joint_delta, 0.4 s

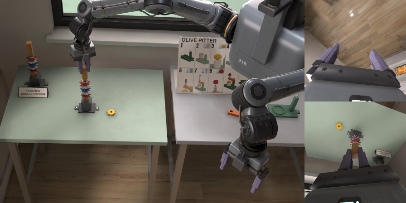R joints 123 12 126 82 51 38 -77, 479 -579 247, -1 0 -100, 94 -33 -1, 22. L joints 136 10 -145 58 -84 60 119, 593 245 461, 0 0 -100, 0 100 0, 94. Torso joints 538. Base. Camera 1263 458 1390, -54 -44 -72, -69 72 7

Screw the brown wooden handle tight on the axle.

R556532580525361540899498 L500501501501500499501500 B500500500
